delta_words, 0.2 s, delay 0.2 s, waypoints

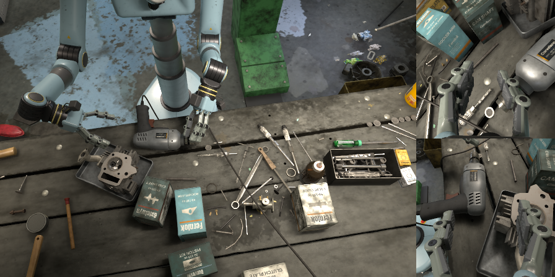R -338 873 464, 81 58 -6, -5 -3 -100, 85. L -75 907 460, -36 54 -76, -66 43 61, 36. Camera 1019, -2 90 45, 100 2 0

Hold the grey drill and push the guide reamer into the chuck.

R right 58 down 16 away 30 tipaway 2 ccw 2 tipleft 5 open 18 L right 35 down 16 away 40 tipaway 20 ccw 24 tipleft 15
